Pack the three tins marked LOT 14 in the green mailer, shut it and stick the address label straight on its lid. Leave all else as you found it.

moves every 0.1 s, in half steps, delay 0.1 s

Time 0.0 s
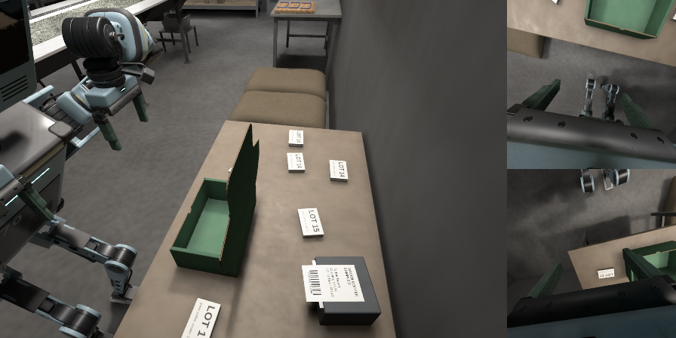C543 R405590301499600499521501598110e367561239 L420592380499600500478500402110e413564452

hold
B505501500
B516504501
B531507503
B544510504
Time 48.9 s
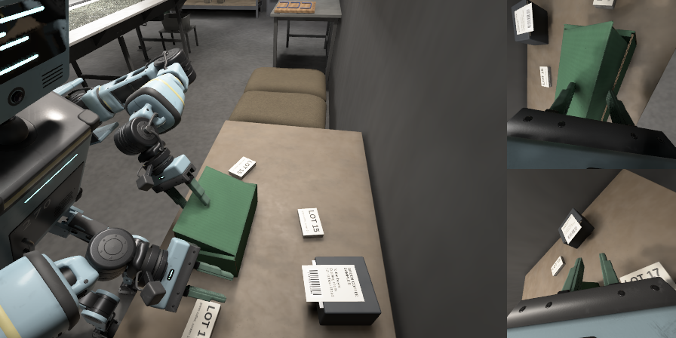C543 R484629303583556499465550420029e388580247 L458630354546586480415550517061e437577442

R569504493535506511500e526514520 L481512503507502539500
R562506494537506510504 L483516502506502537500
R555510498536506508500 L485524501506500533500
R547510502535504506500 L489526501506500524500
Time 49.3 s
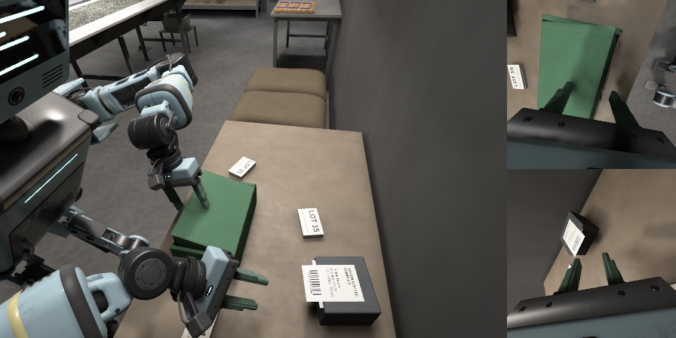C543 R499630301578562511457565438038e393584251 L455632354522596485405524519068e439580440

R540514506536504504500 L494526501503500514500
R532514508537504501500 L496524500501500506500
R525516509537504501500 L498520501e502506499
R521516509538502500500 L500514500
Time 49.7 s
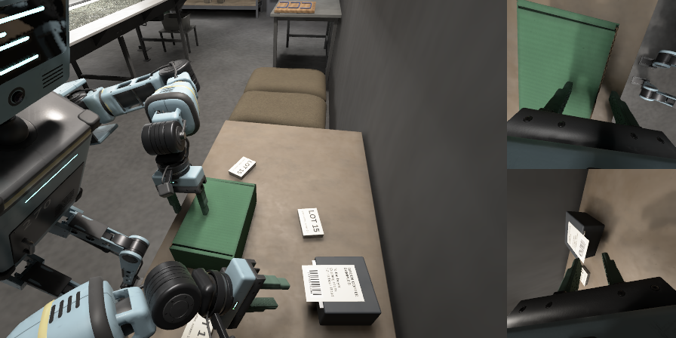C543 R508633302576560525452577459038e397591253 L453637354510599487403513520068e440584439

R518518513538500498500
R517518511536500499500 L500506500
R521516509537500501500
R523512506532500501500
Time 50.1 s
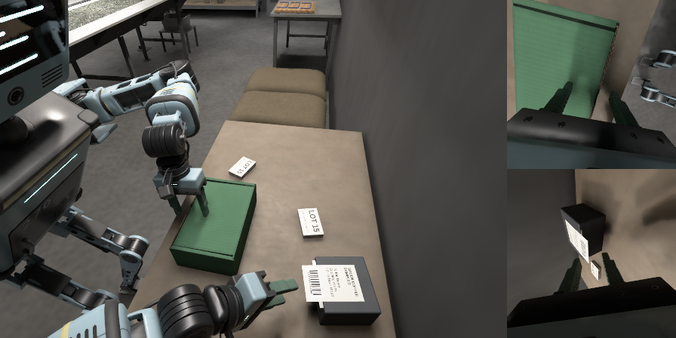C543 R512637305576551540452586482038e399601253 L453639354511599487403513520068e440584439

R523508501526500502500
R518502500517500502500
R509502500
R504500500502500499500
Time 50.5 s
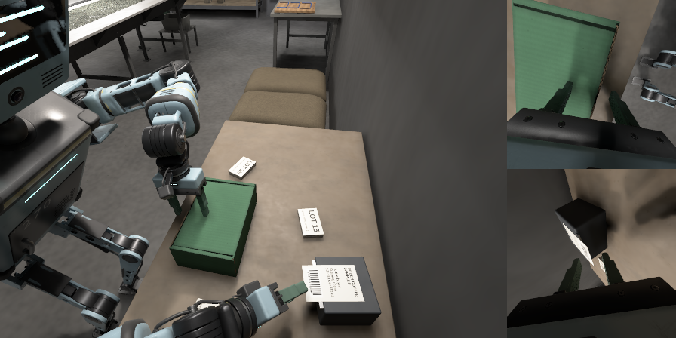C543 R517638306575544549450587499038e401610256 L453639354511599487403513520068e440584439

R500500500
R500502500
R510502506500502500500 L500492500
R530504518500504500500 L501466502
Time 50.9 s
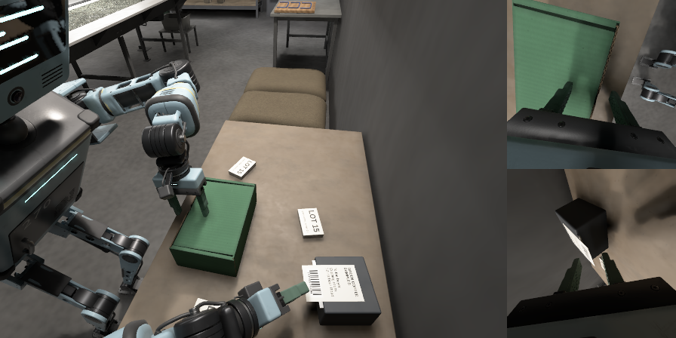C543 R517638305575543550450587500038e401611256 L453639354511599487403513520068e440584439

R540502524500504500500 L518450513497500504481
R535502522 L545454533493502508500
R524500515500502500482 L566468549490502512469e496508543
R510498506 L574478554489502513500e496512543
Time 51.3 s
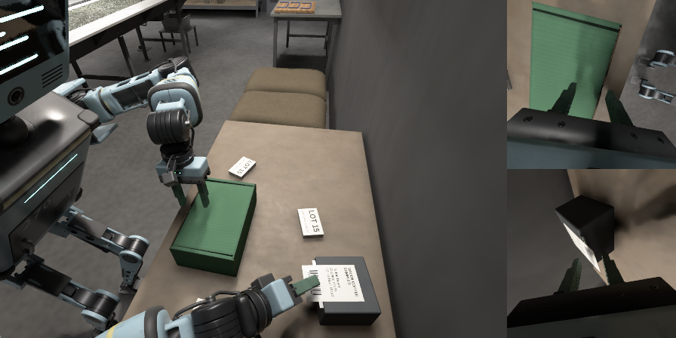C543 R523639310576543548450587501038e406612264 L458631358508599485403511520049e439582442

R502492499500500500481 L574482554488502511476e496514539
R504488498 L575486556489502510500
R504494498500502500489 L569490549492502511483
R501496502 L555490539491502509500
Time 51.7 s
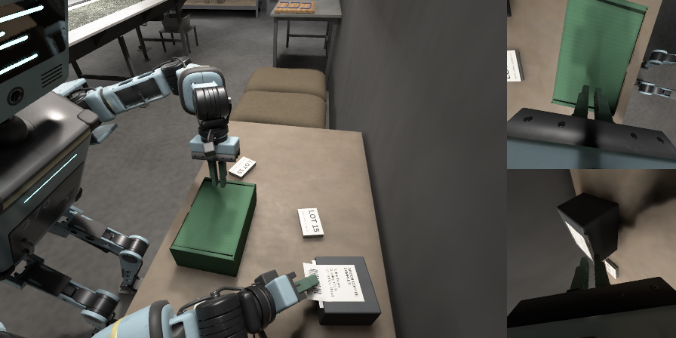C543 R525638310576543548450587502011e407611266 L473626369499597477402503521011e438585449

L534492525
L515496510498500501500
hold
hold
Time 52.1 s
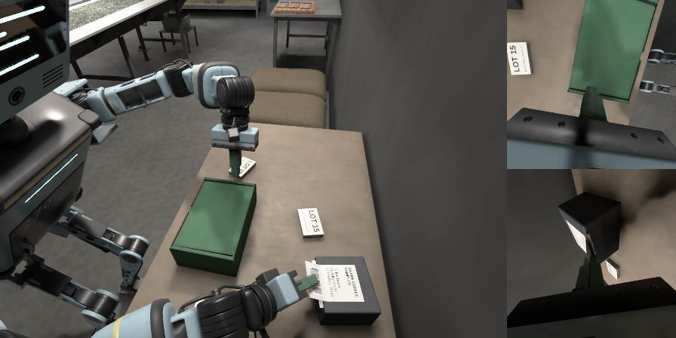C543 R525637311577543548450587502000e407611266 L482625375494596473402500522000e439587450

hold
R497482499
R496460500
R489432506
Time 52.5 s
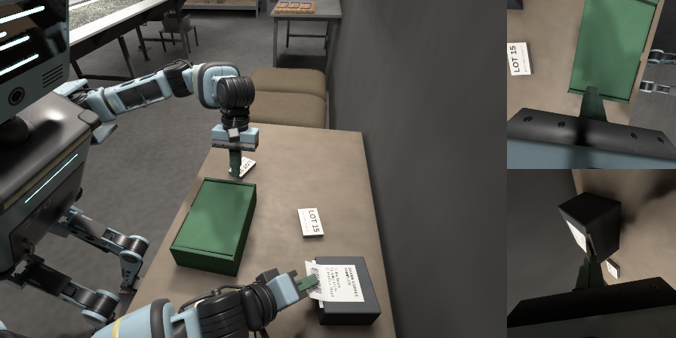C543 R525636311577543548450587502000e407610266 L482625375494596473402500522000e439587450

R481416515
R462418531499502503500
R446432542499506503500
R434456551501508502500
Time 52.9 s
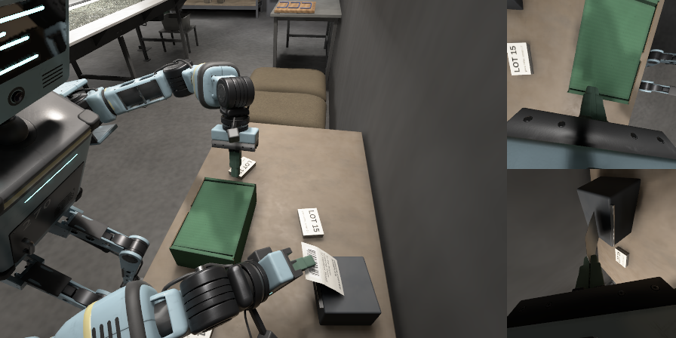C543 R521620314577544547450586502000e405598262 L482625375494596473402500522000e439587450

R429476554501508502500
R424490558502508504500e475454484
R421494564502508504500e483484484
R417500566502508504500e493512486
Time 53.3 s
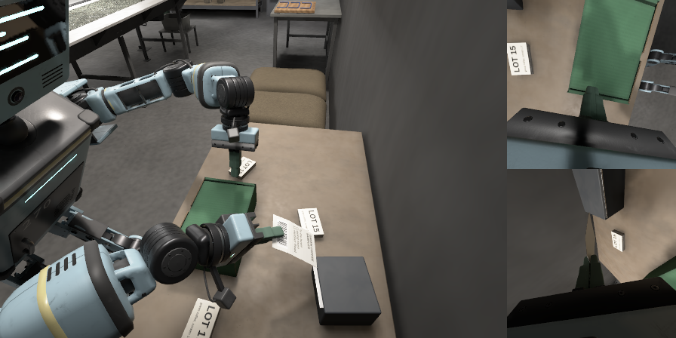C543 R506613325579544542449586505000e399583257 L482625375494596473402500522000e439587450

R417502566501508502500e500536487
R416502567501506502500e512554496 Le500500500
R416504567501506502500e519562506 Le502500499
R416504567500506500500e525564516
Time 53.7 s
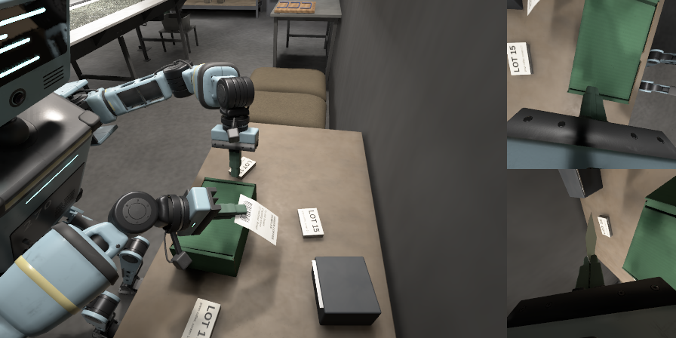C543 R487613339581545538448585508000e398590254 L482625375494596473402500522000e439588450

R417510566498506501500e530566532 Le496498502
R431518557499506503500e529564534
R448518543e522552533
R468522526e514542527
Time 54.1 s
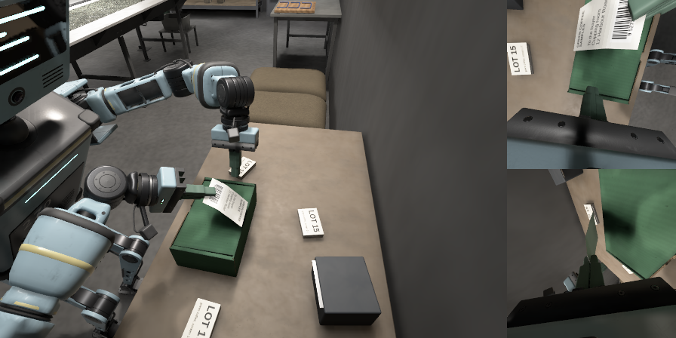C543 R470614353582546534448585511000e404603260 L482624375494596473402500522000e438587450

R488508511
R497502504500500500500
hold
hold
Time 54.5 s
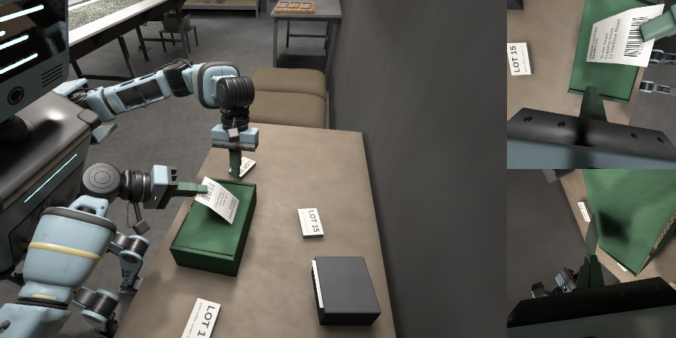C543 R466617356582546533448585511000e406609263 L482625375494596473402500522000e439587450

R504506498
R506514494e498520501
R500524496e496540497 L500502487502500499500
R487530500e496552505 L497506465508500498500
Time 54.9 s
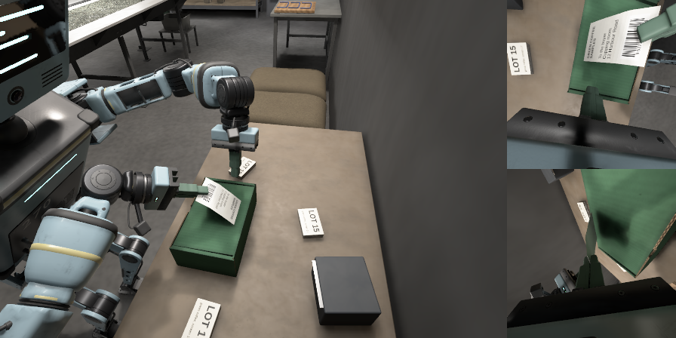C543 R466618356582546533448585511000e406611263 L482625375494596473402500522000e439587450

R481534503e495558507 L495510444512500498500
R482534505e494558510 L494512429516500496500
R486536503e491554509 L495516421518498495500
R489530501e490544507 L494514420518500495500
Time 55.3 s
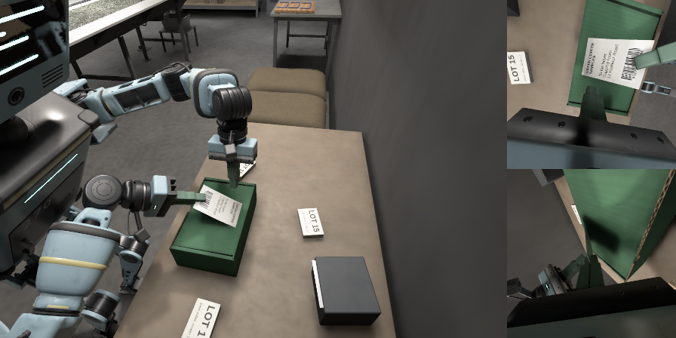C543 R463625356582546534448585511000e405622264 L481627364496598481402500522000e440586438

R492524502e491536505 L494520438514500497500
R495518503e494530506 L496530463508500498500
R496516502e493526504 L500532487
R498516501e492528506 L501526497
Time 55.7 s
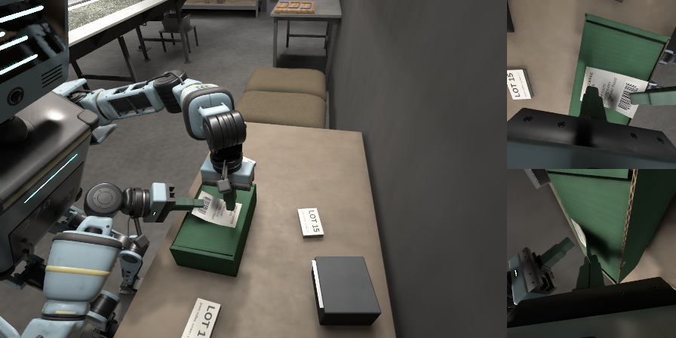C543 R461630356582546534448585512000e403631266 L480631351498600491402500521000e440585421

R500510500e494520506 L500518500500500500500
L500516500
L500514500
L500512500
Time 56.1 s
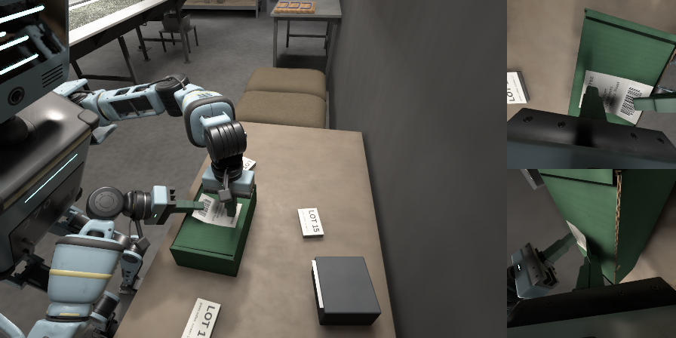C543 R461633356582546534448585512000e402635267 L480636351498600492402500521000e441587421

L500508500
hold
hold
R500498500500500500511e499508503
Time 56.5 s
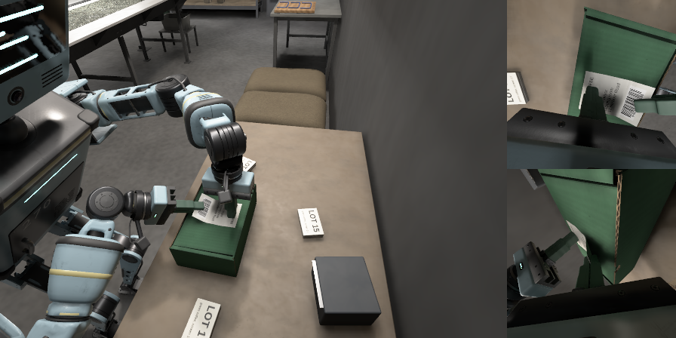C543 R461633356582546533448585511000e402634267 L480637351498600491402500521000e441588421

R500496500e499512507
Re498510505 L500508500
R500498500
R492494498
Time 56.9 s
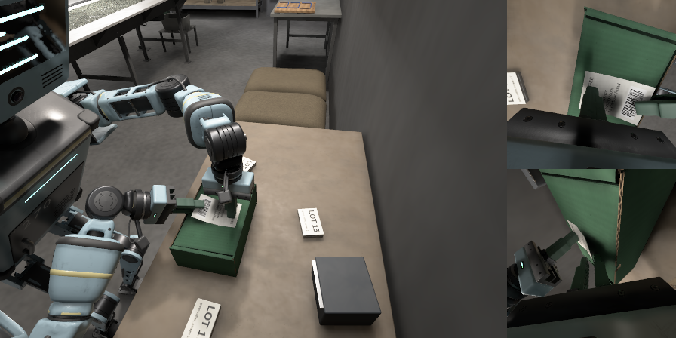C543 R461632357582546533448585511011e402636268 L480637351498600491402500521000e441588421

R483490493e495510498
R476486488
R472484481500500500520
R473468458500500504500 L500496500
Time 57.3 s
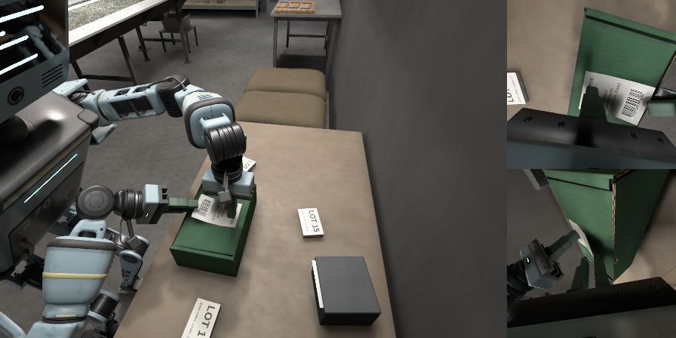C543 R457630355582546533448585511012e401637267 L480637351498600491402500521000e441588421

R474456430501500511536 L494488501
R476448416503500514500e469460433 L465486507
R475448414504500516521e463454429 L438494515
R480454427502500512500e466460441 L452510512
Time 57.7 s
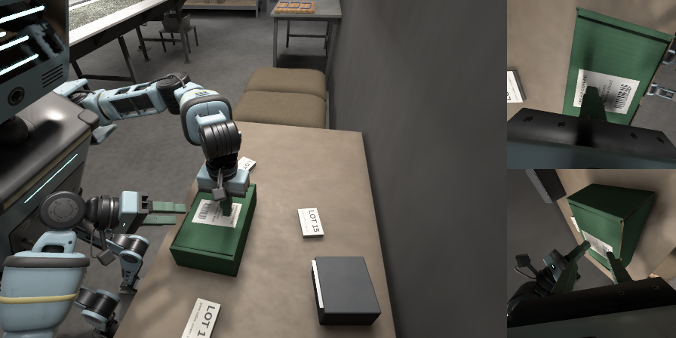C543 R451620340579552534442580513060e396632257 L475635352498600492402500521000e441587424

R487468446502500508500 L481522503
R495484469 L499520498
R499494489501500502500 L502508499
L502498499
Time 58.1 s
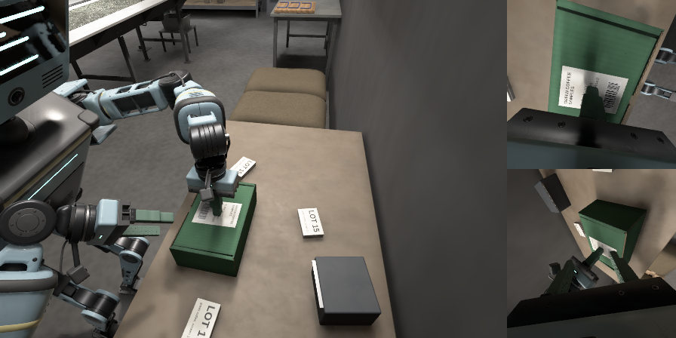C543 R449614330576555535438577514066e390626248 L470637353498600491402500521000e441587429

L496488500e496486505
L465486507
L438494515
L452512512
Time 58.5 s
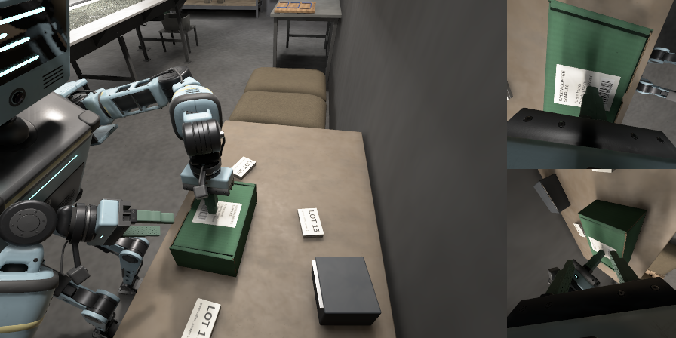C543 R449614330576555535437577514066e390626248 L465635354498600492402500521000e441585430

L484522504
L499518498
L500510500
hold
L500506500
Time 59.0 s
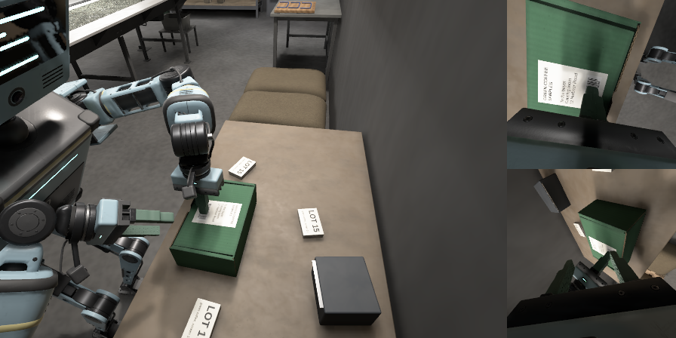C543 R449614330576555535437577514066e390626248 L461637355499600491402500521000e441586434

L500494500
L500476500500500500516
L500452500e493472499
L498436505500500500532e491466500
L496432531e488464524
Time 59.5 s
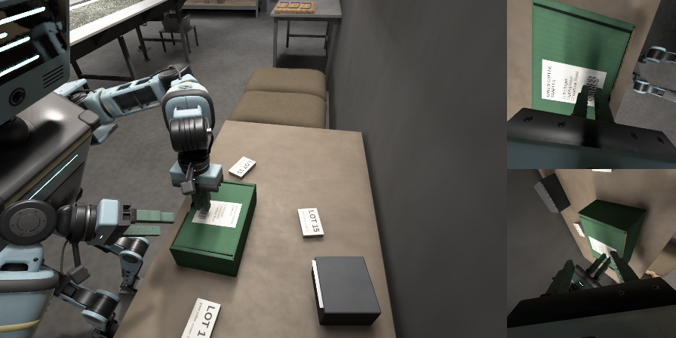C543 R449614330576555535437577514066e390626248 L461632355498600491402500521016e440583434

L494436562500500500526
L492440583
L491450586500500500514
L491462573
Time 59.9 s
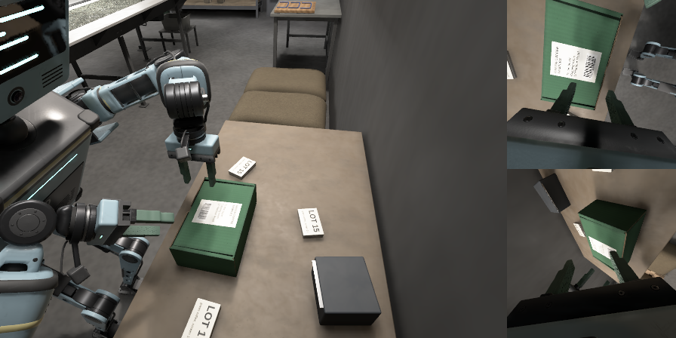C543 R449614330576555535437577514066e390626248 L460618366499600491402501521056e437577444

L493472556
L496484531
hold
hold
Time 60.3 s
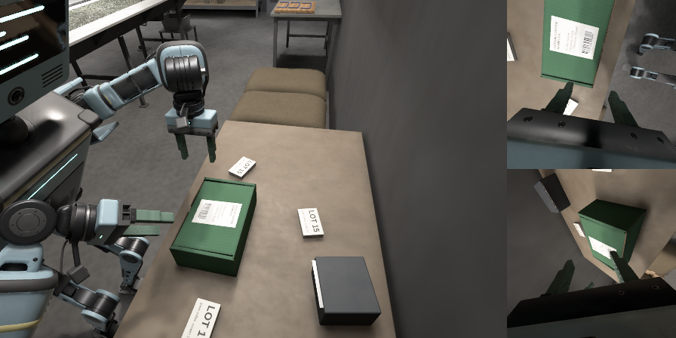C543 R449614330576555535437577514066e390626248 L459612378499600491402501521065e434576454

hold
hold
hold
hold
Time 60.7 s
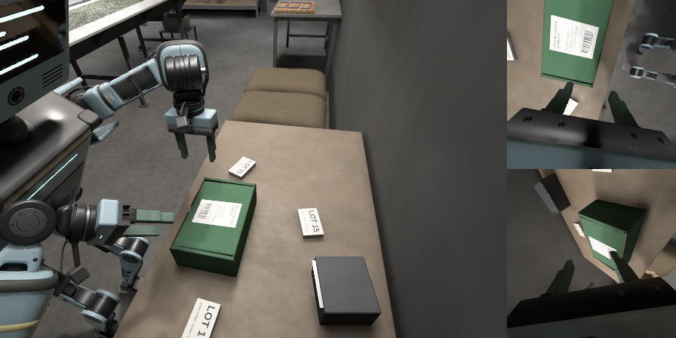C543 R449614330576555535437577514066e390626248 L459612378499600491402500521065e434576454

hold
hold
hold
hold
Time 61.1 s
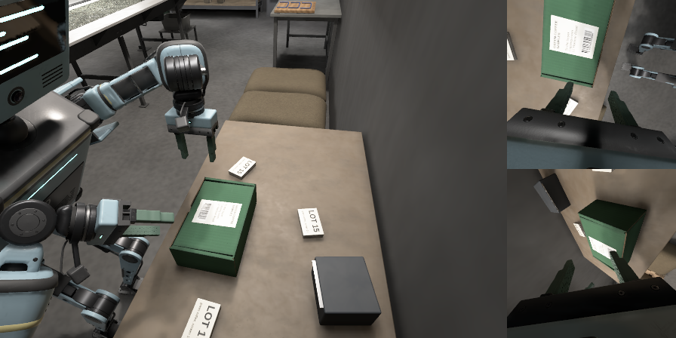C543 R449614330576555535437577514066e390626248 L459612378498600491402500521065e434576454

hold
hold
hold
hold
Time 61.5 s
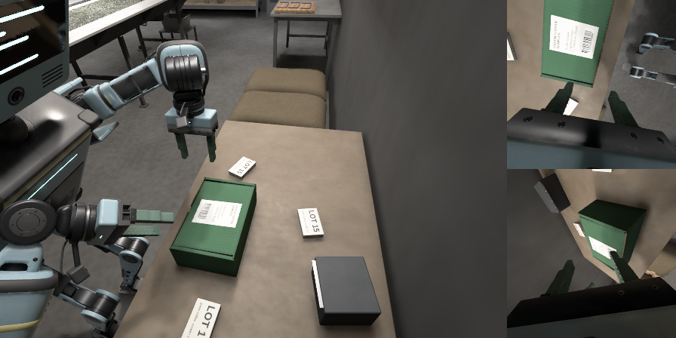C543 R449614330576555535437577514066e390626248 L459612378498600491402500521065e434576454

done
